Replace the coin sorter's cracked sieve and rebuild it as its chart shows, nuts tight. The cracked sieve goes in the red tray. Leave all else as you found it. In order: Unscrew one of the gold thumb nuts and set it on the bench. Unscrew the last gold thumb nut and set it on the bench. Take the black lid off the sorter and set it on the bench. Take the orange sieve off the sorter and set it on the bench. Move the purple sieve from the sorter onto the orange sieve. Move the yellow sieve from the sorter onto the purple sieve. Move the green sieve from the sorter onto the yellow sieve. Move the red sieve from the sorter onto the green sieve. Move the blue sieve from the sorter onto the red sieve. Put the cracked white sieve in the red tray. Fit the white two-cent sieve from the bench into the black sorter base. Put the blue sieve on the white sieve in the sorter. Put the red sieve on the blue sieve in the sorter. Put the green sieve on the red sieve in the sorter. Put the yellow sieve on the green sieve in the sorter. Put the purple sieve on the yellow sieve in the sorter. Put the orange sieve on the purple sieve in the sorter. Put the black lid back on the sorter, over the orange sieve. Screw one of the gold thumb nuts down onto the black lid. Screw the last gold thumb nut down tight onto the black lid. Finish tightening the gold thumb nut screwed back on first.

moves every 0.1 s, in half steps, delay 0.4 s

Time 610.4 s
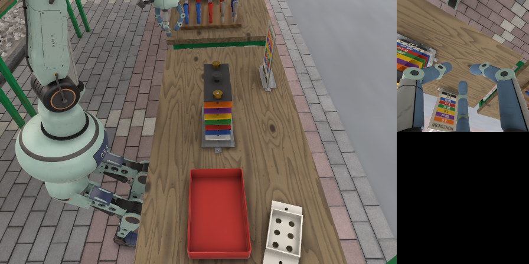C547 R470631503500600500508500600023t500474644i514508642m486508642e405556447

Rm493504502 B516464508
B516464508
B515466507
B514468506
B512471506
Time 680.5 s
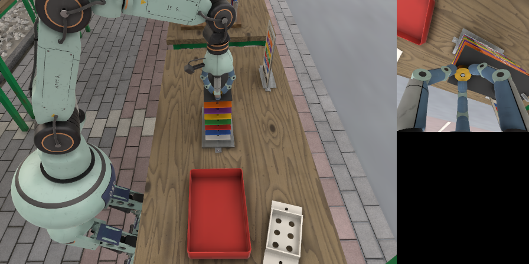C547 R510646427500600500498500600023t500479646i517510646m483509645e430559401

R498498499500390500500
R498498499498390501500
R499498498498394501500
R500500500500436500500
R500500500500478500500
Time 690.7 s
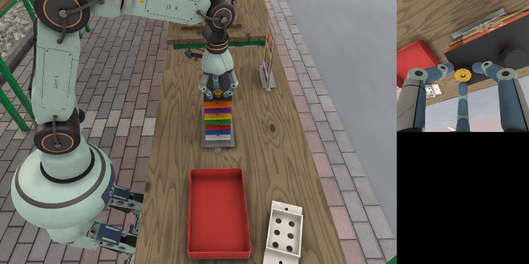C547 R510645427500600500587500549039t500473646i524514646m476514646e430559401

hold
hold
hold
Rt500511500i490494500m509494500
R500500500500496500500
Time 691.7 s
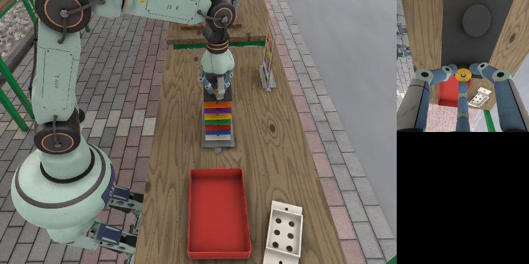C547 R510645427500600500594500466025t500481647i518511647m481511647e430559401

R500498500500416500500
R500498500500400500500i491493496
R500498500500394500500t500508497i490493495m511495495
R500498500500394500500
R500498500500396500500i491493495
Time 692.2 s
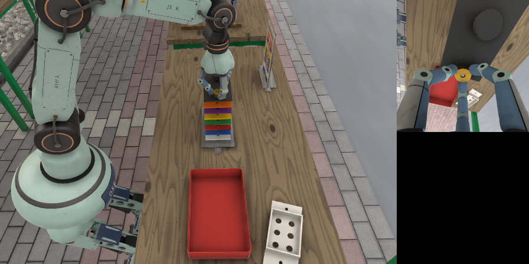C547 R510645427500600500600500491024t500481646i517511646m482510646e431559401

R500498500500394500500
R500500500500392500500
R500498500498394501500
R501498502498394501500
R501500502501394502500
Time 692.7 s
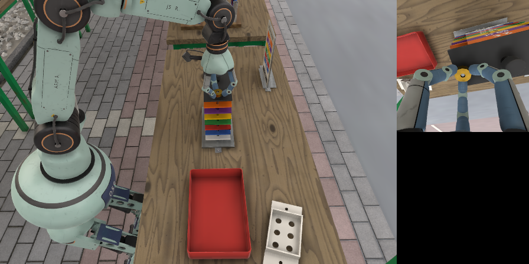C547 R510645427500600500562500578024t500481646i517511646m482510646e430559401

R498498501501392502500
R498498501500392500500
R498500501500394500500
R500500500500396500500
R500498500500394500500
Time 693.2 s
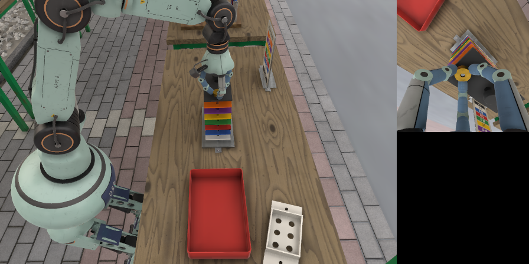C547 R510645427500600500468500595024t500480646i518510646m483510646e430559401

R500496500500394500500
R500496500500402500500
R500498500500438500500
hold
Rt500508496m509494495
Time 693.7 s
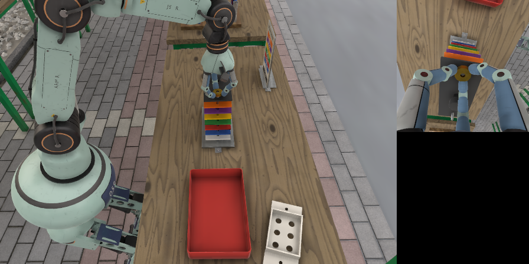C547 R510645427500600500403500524024t500480646i518510646m483510646e430559401

hold
hold
R500494500
R500486500
R500476500
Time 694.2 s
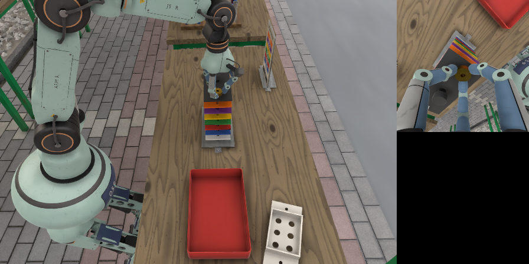C547 R510645427500600500401500487024t500481646i518510646m483510645e430559401

R500470500500504500500
R509466495500520500500
R523468487500542500500
R546484473500568500500
R564508464500584500500m508494496
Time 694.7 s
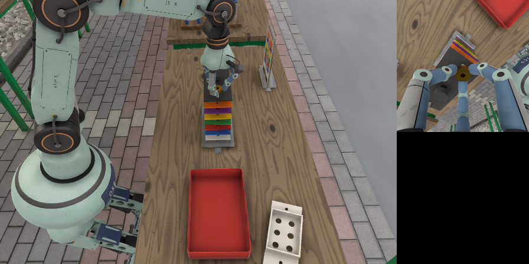C547 R510641427500600500401500488024t500480646i518510646m483510645e429559400

R575532458500594500500
R575550458500602500500
R566566461500604500500
R558576465499606498500
R548582473498604499500
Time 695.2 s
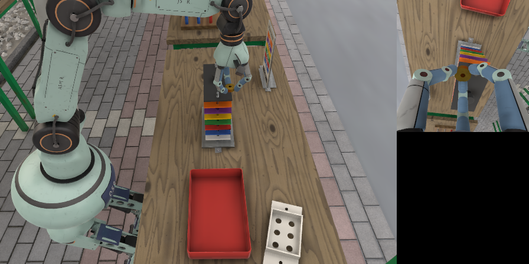C547 R521638421500600500409500542024t500480646i518510646m483510645e436562401

R539588478499604498500
R529592485499602498500
R519592488499596498500
R508586493499574498500
R504580499500548500500
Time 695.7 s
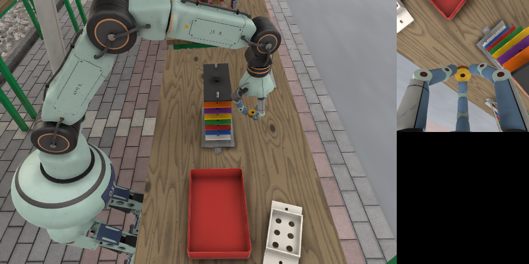C547 R537657412499600500484500599024t500480646i518510646m483510645e453573400

R500592500500524500500
R500600500
R500592500
R500572500
R500550500
